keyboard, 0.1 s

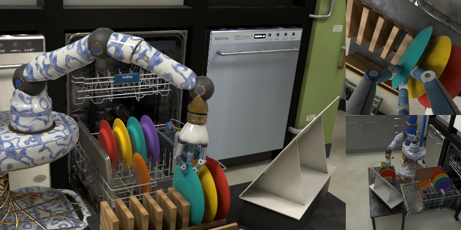R 89 638 1208, -8 99 -15, 89 14 44, 1, tips 0 -12 146, 6 3 147, -6 4 146. Base. Camera 1264, 2 36 93, 100 -6 0

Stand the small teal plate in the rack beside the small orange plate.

> r3 x1
